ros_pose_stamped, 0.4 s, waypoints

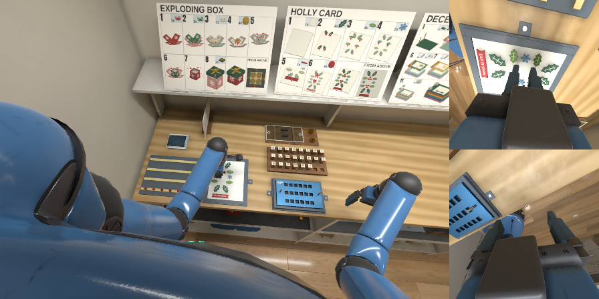R 522 -367 116, 0 0 -100, 0 -100 0, 94. L 472 214 42, 0 0 -100, 96 29 0, 23. Base. Head 23 58. Camera 95 26 919, 49 21 -85, 39 -92 0
right_pose: {position: {x: 0.5220, y: -0.3675, z: 0.1160}, orientation: {x: -1.000, y: 0.000, z: 0.001, w: 0.000}}
right_gripper: {position: 0.0940}
left_pose: {position: {x: 0.4725, y: 0.2141, z: 0.0420}, orientation: {x: 0.594, y: 0.805, z: 0.001, w: 0.001}}
left_gripper: {position: 0.0230}
base: {forward: 0.0000, left: 0.0000, turn_left: 0.000}
head: {pan: 0.398, tilt: 1.012}

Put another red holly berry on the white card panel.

right_pose: {position: {x: 0.5212, y: -0.3672, z: 0.1167}, orientation: {x: -1.000, y: 0.000, z: 0.000, w: 0.000}}
left_pose: {position: {x: 0.3628, y: 0.3277, z: 0.0485}, orientation: {x: 0.617, y: 0.787, z: -0.002, w: 0.001}}
base: {forward: -0.0003, left: 0.0001, turn_left: 0.000}
head: {pan: 0.397, tilt: 1.011}
